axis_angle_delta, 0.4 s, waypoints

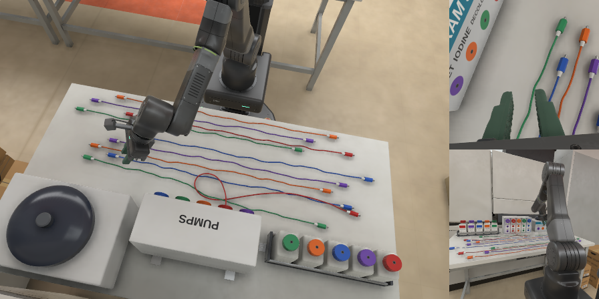R 608 -263 119, 21 -45 -87, -91 -41 0, 24. Base. Camera 967 61 972, -46 -4 -89, -20 98 6

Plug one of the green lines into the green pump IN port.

position: -1.5 -13.1 -4.9; rotation: -0.02 0.01 -1.00 23.1
base: 0.0 0.0 0.0
